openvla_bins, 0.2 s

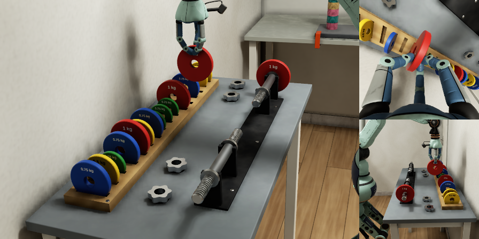R 41 -205 1426, 5 91 41, -37 40 -84, 6, tips 0 -20 146, 6 5 145, -4 5 145. Base. Camera 635, -6 -91 -42

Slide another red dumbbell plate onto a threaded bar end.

138 135 107 128 128 128 51 128 128 128 128 128 128 128 128 128 128 128 128
